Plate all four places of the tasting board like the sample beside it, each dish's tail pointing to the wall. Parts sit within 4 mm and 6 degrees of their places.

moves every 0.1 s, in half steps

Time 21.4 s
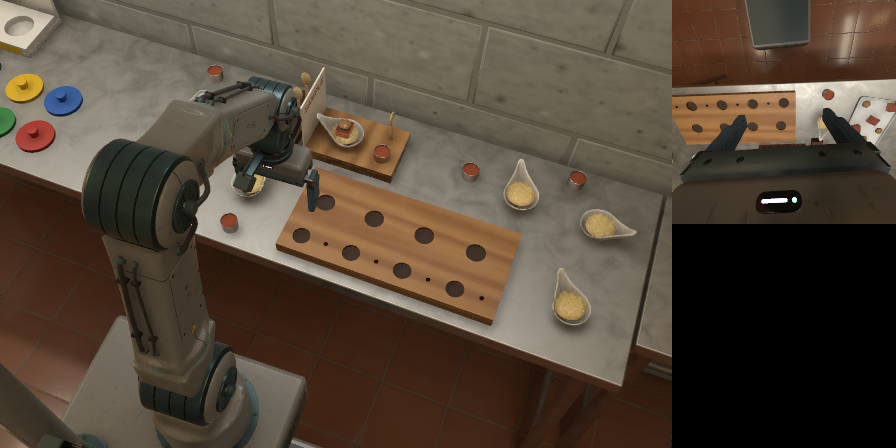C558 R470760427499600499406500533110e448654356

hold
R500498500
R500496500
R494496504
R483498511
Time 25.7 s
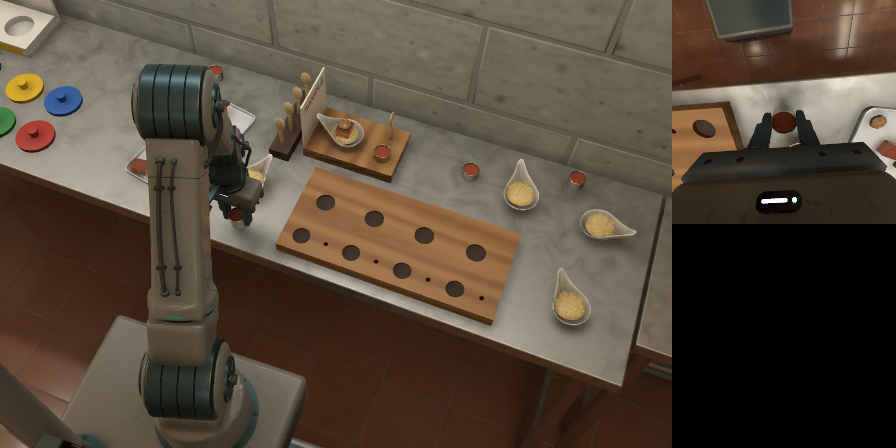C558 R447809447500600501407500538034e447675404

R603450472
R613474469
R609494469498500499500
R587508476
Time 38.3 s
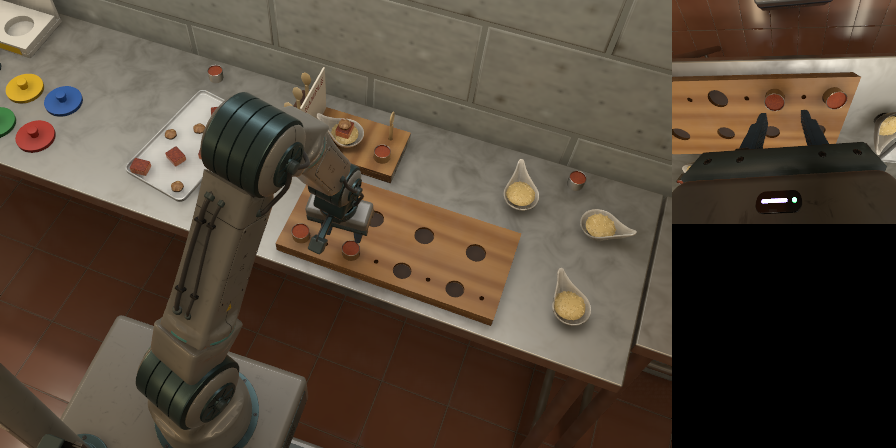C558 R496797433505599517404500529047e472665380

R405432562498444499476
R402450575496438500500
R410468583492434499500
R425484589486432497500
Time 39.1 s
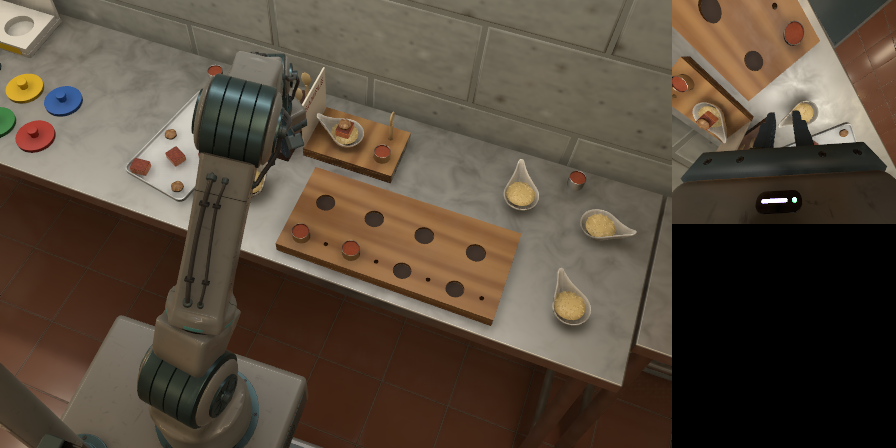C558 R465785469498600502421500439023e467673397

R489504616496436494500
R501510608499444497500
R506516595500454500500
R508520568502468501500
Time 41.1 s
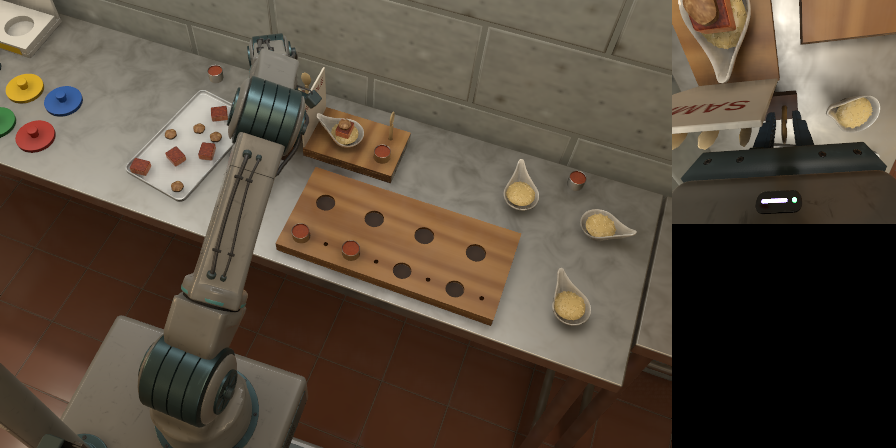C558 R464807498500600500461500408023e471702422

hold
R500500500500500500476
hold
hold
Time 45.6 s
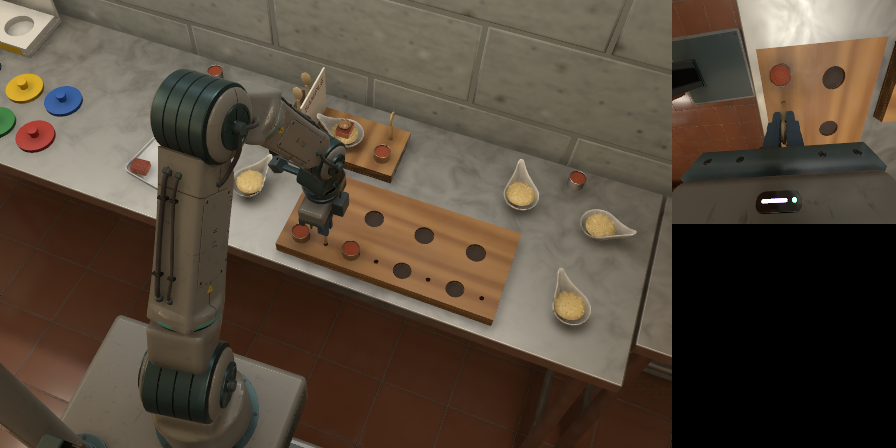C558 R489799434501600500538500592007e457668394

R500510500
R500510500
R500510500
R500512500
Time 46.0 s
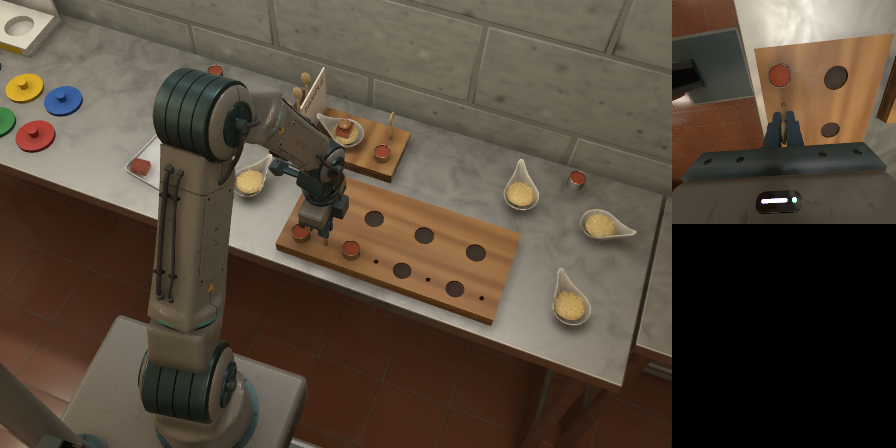C558 R489801434502600499539500592007e457669395

R500516500
R500518500
R500518500
R500514500
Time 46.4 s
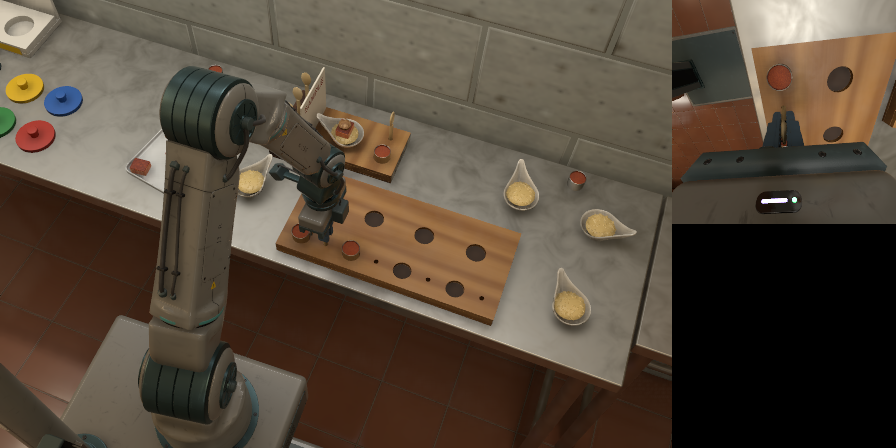C558 R489805434502600499539500592007e458671398

R500510500
hold
hold
R500504500500500500514
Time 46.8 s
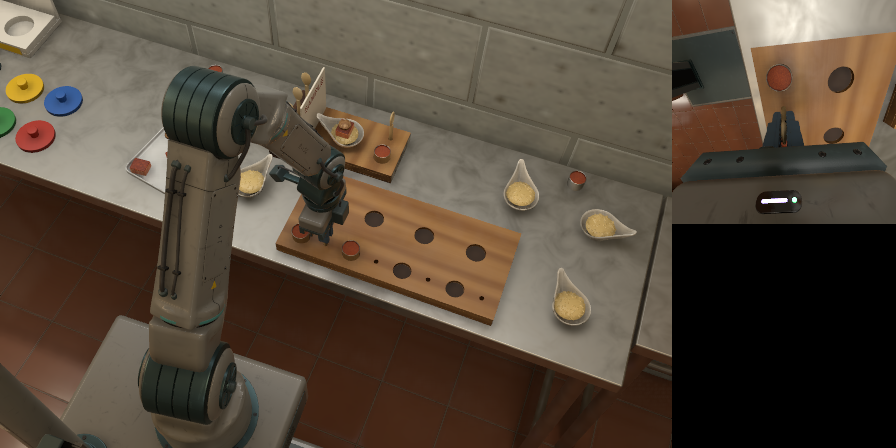C558 R489806434502600499539500592007e459672398

hold
hold
hold
hold
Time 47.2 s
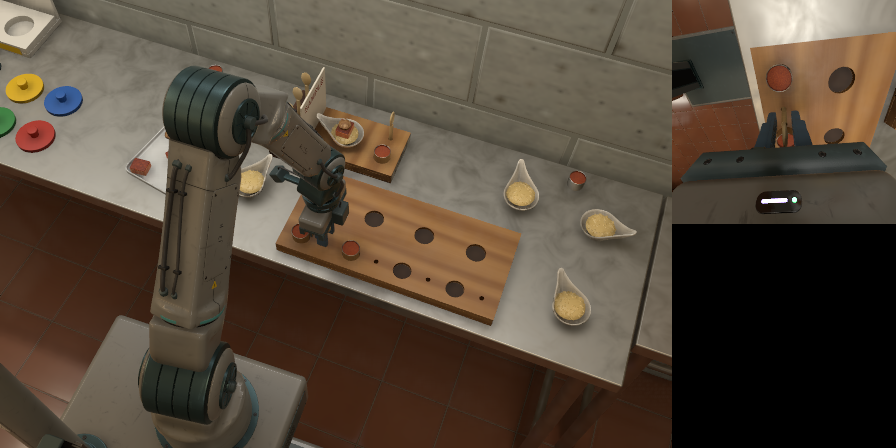C558 R489806434502600499539500592021e459672399

hold
hold
hold
hold
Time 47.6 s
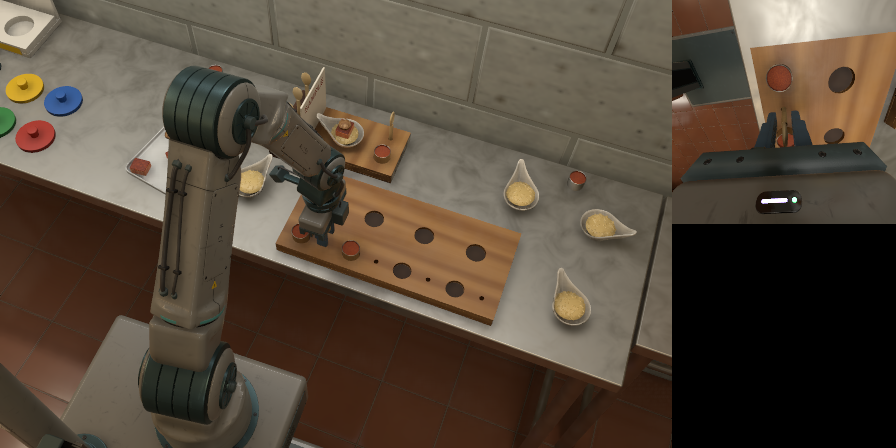C558 R489806434502600499539500592021e459672399

R500492500
R500478500
R498454499
R500432500
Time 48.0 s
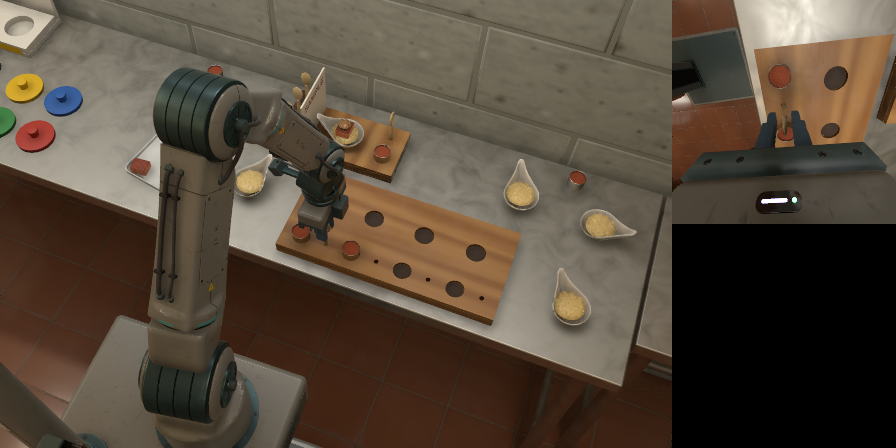C558 R489799434502600500539500592021e457669395

R501424498
R500432500500498500500
R495454502498494499500
R487474510498486499500
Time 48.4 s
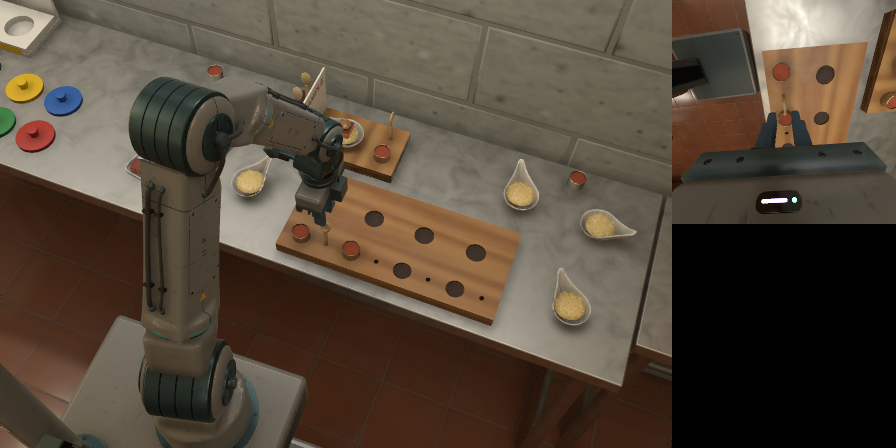C558 R488787435502600499536500593021e453663386

R470490527500464500500
R454498542500438500500
R442500555500420500500
R438500564500410500503
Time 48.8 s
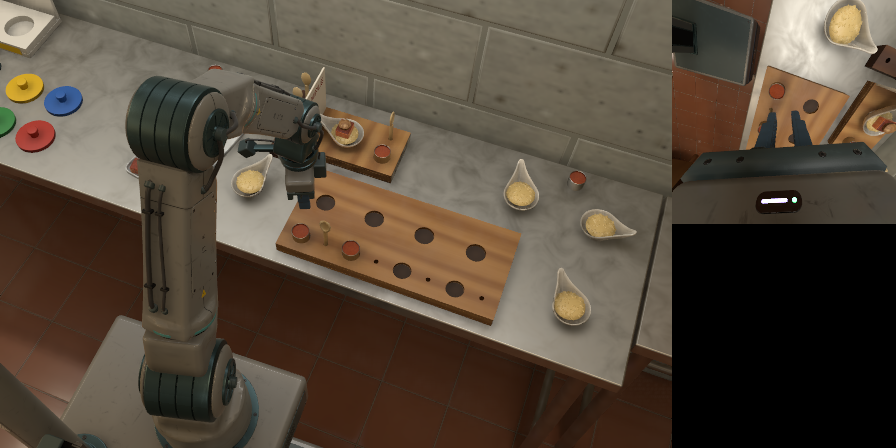C558 R478786444502600501489500599022e452664387

R441500569498404499500
R446500571498404499500
R456500573499404502500
R465500574499404502500
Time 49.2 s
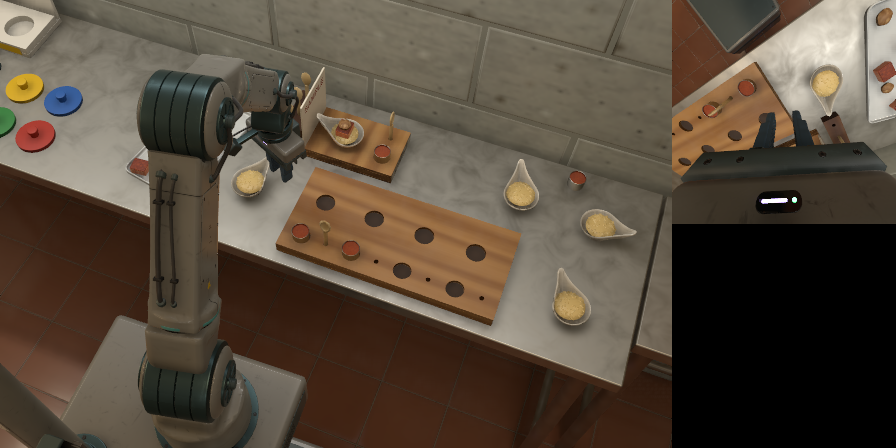C558 R467786460501600501426500567024e453668394

R470500576500404500500
R476500579500404500500
R484500580498404499500
R492500581498404499500
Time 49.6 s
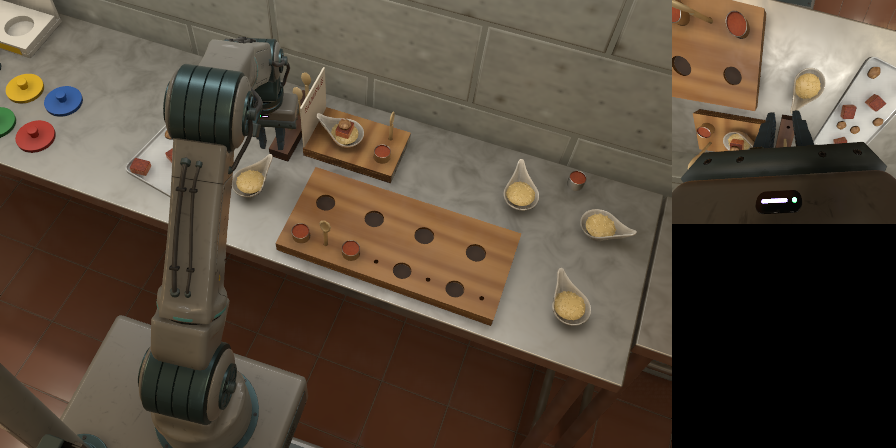C558 R462786477500600500400500502024e457675403

R498500583500404500500
R505500586500404500500
R513500587501404498500
R518502585501408498500
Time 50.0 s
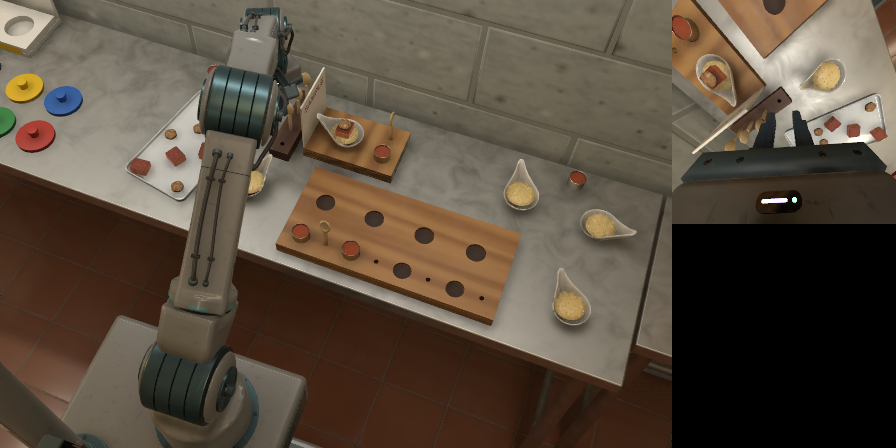C558 R464786495500600500423500436024e464687414

R520506575501418498500
R522512564500432500500
R517514545500452500500
R511514528501470498500
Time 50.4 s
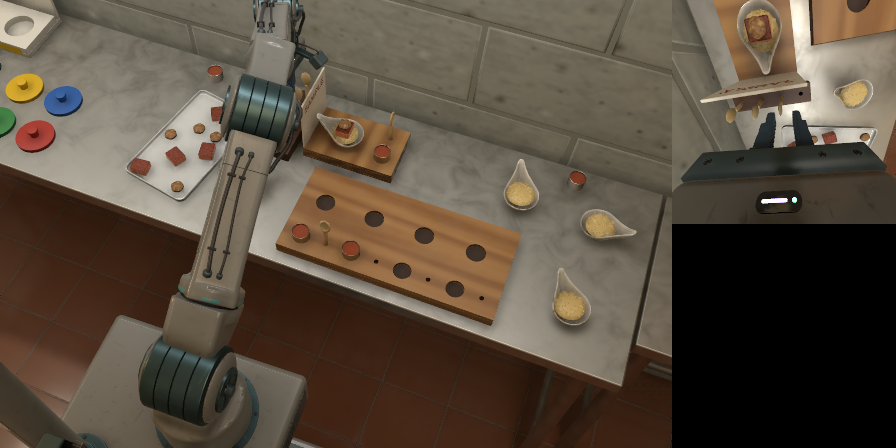C558 R468788507500600500458499409024e468701423

R504510512501486498500
R500506504
hold
R500500500
hold
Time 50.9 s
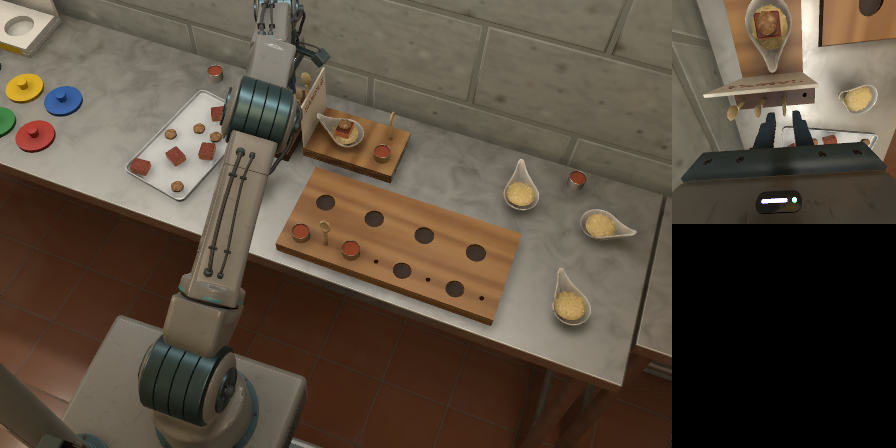C558 R468790508500600500461500408024e468704424

hold
R500508500
R500518500
R498538499
R498552499
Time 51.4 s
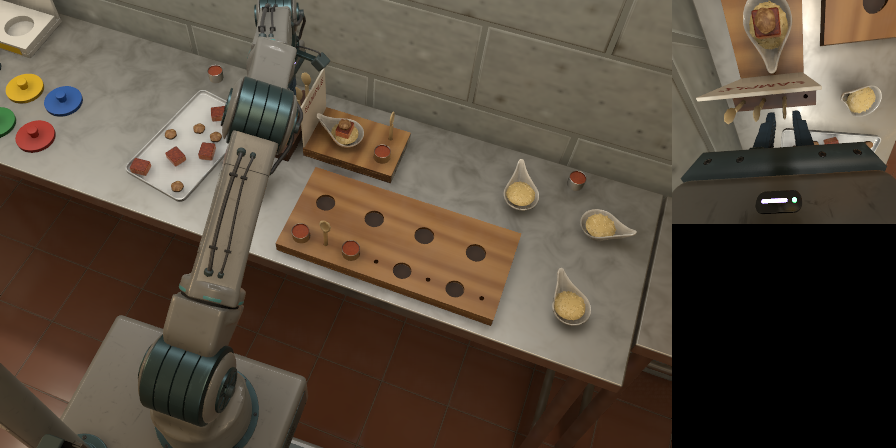C558 R468794508500600500461500408024e469705425

R500558500
R500552500
R500540500
R500530500
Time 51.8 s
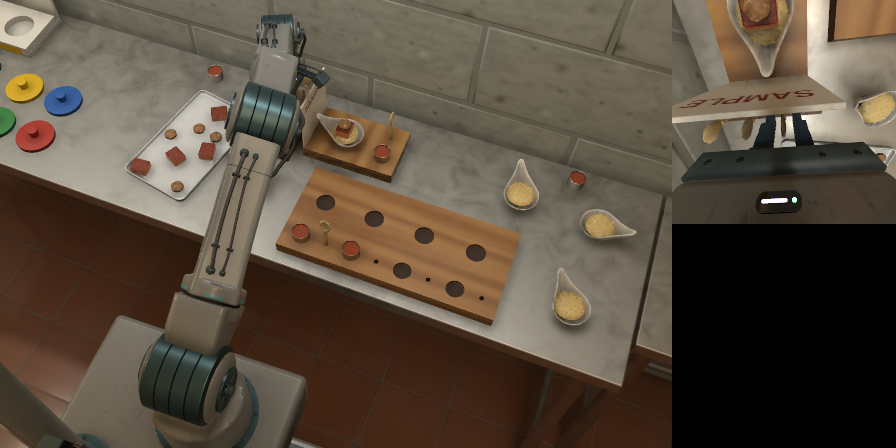C558 R468805508500600500461500408024e469710427

R502516501
R502508501
hold
hold
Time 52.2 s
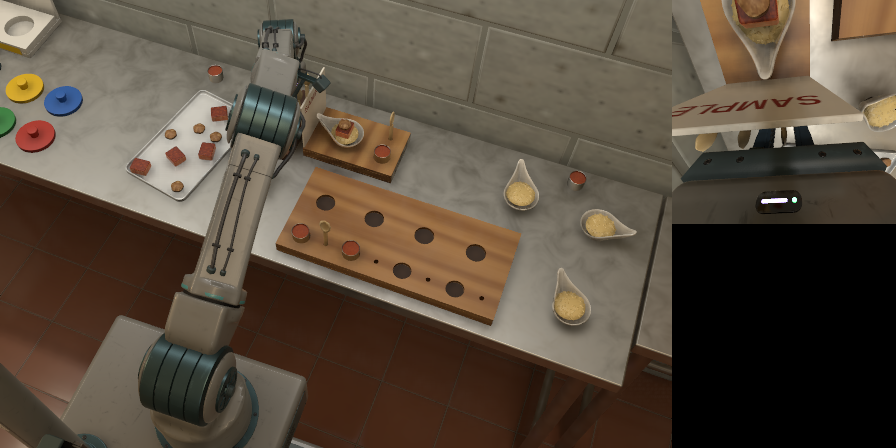C558 R468807508500600500461500408024e469712428

R500500500500498500476
hold
hold
hold
hold
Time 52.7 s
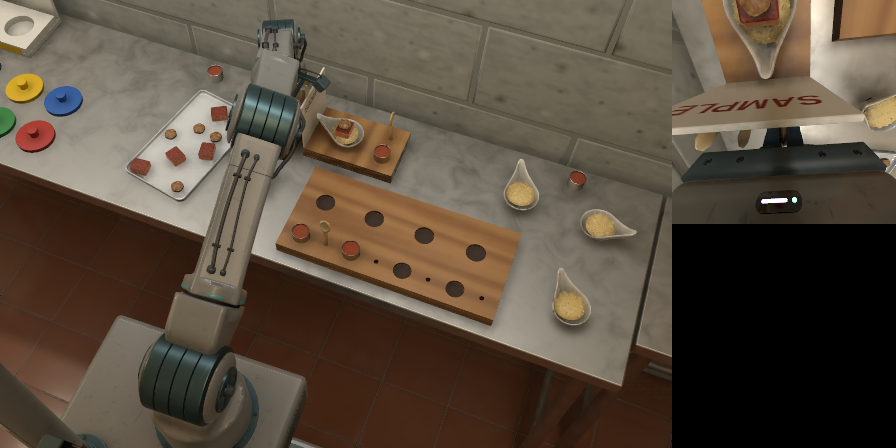C558 R468807508500600500462500408006e469712428

hold
R501494498500500500504
R501488498
R500484500
R500478500
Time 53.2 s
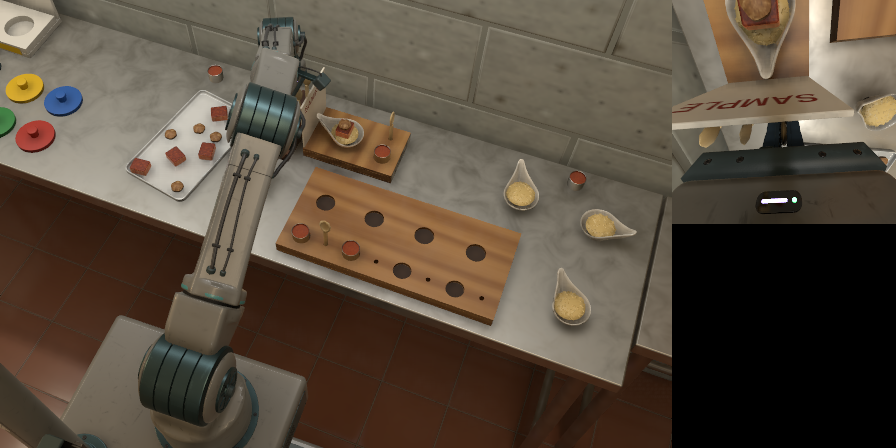C558 R468805508500600500462500408007e469711427

R500454500
R499426497500502500500
R499408491500506500500e503456475
R499402480500516500500
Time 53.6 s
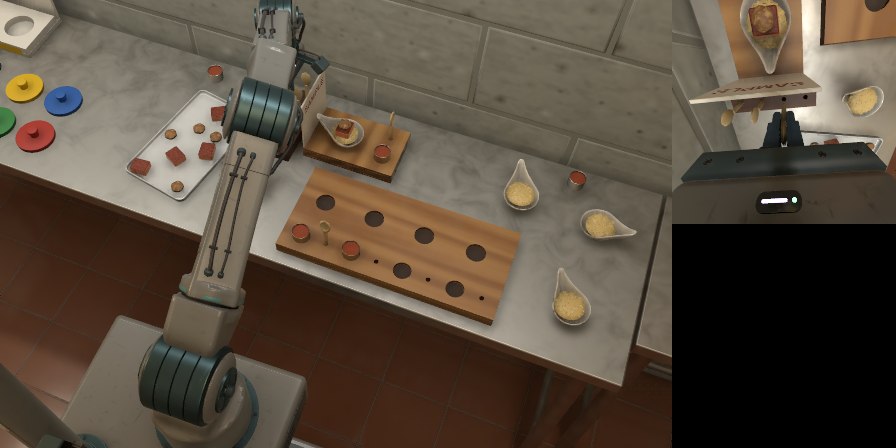C558 R468791507500600500460500408007e469704424

R499406454500538500500
R498414428499560502500
R502438406499578502500
R509464394499590502500
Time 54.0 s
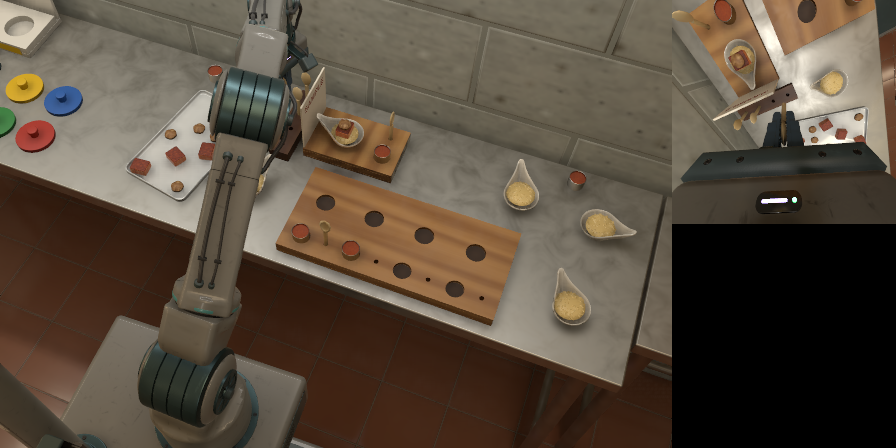C558 R468774494500600500427500431007e467685411

R514484392500596500500
R519494396500598500500
R527500399499598502500
R533500404499596502500
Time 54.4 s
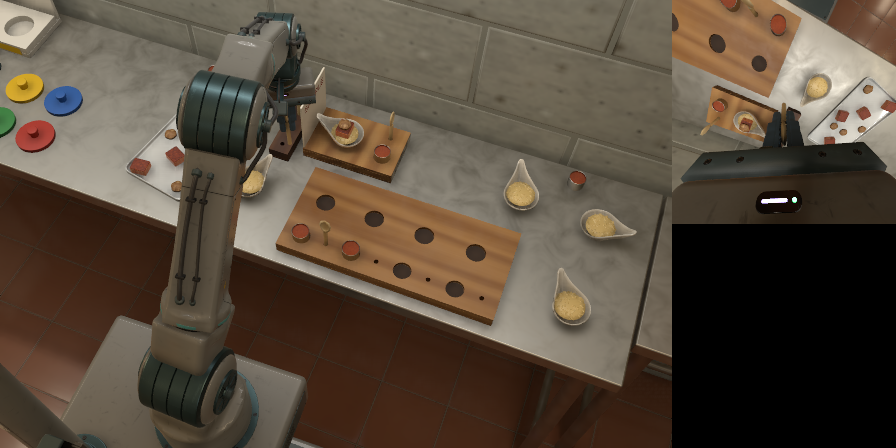C558 R472772471500600500400500496007e462670395

R541498406499596502500
R546500409500596500500
R553500413500596500500
R558500417500596500500
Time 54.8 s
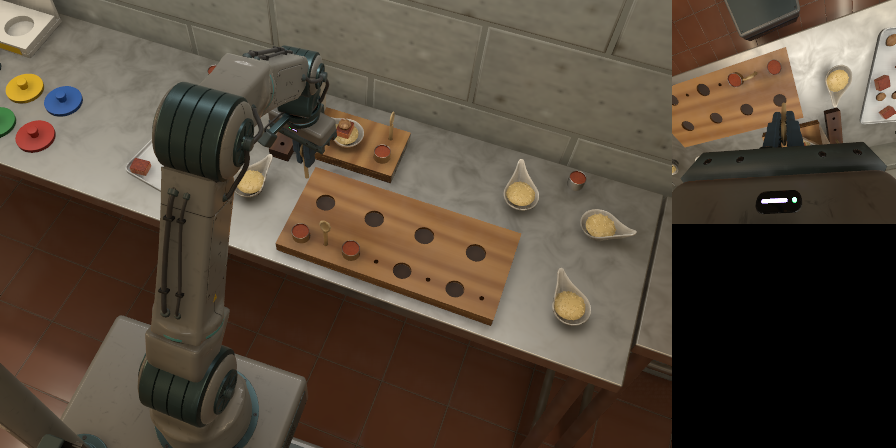C558 R482772452500600500422500563007e459663383

R567500421500596500500
R573502423500596500500
R578516427501594503500
R582536433502592501500
